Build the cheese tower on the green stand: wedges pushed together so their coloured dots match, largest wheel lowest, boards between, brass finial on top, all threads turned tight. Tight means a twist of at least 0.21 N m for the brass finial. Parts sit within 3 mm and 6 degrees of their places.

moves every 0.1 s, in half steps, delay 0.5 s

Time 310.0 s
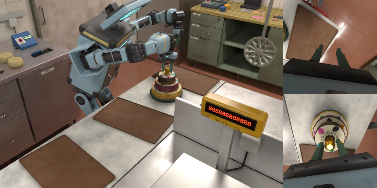C533 R541706640499600501401499511041e493649580 L566700735501600500536499593044e524668796

R500500500500380500500
R500498500500382500500
R500502500500390500500e504516499
R500500500500404500500
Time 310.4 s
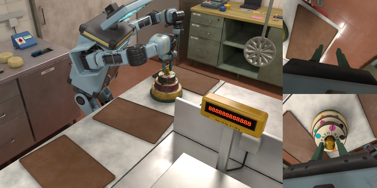C533 R541706640500600500429500430041e494653579 L566700735501600500536499593044e525668796

R500500500500432500500
R500502500500464500480
R500500500500484500500
hold
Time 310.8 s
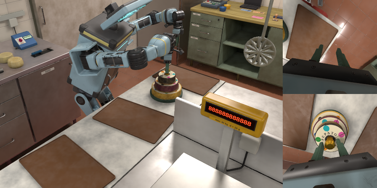C533 R541706640500600501509501400041e495656579 L566700735501600500536499593044e525668796

hold
hold
hold
R500500500500526500500e498490500
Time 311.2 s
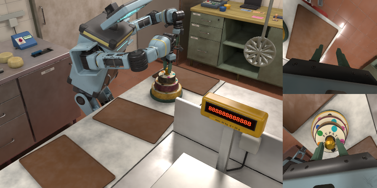C533 R541706640500600501550500413032e495658579 L566700735501600500536499593044e524668796

R500500500500554500500
R500500500500582500500
R500500500500606500500e496484501
R500500500500618500500
R500500500500620500500e497482503
